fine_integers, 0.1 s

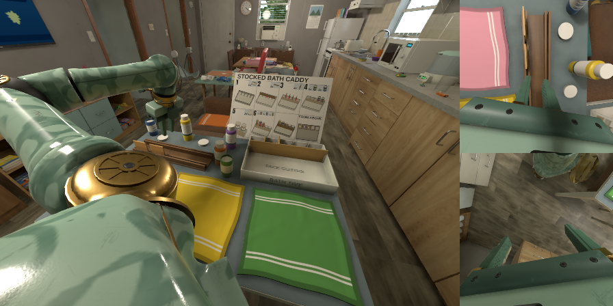R 400 -286 239, 0 0 -100, 0 100 0, 110. L 182 647 133, -12 24 -96, 87 49 1, 23. Base. Head 62 38. Camera 141 76 434, 37 70 -61, 88 -47 0
39979,-28596,23873,10,-31406,-4,11000,18221,64673,13315,-14725,-25047,-2119,2311,0,0,0,10837,6616

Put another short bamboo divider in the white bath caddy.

40021,-28611,23839,8,-31407,5,11000,15259,66124,12141,-13160,-25657,-2030,2311,7,-6,-4,10827,6617
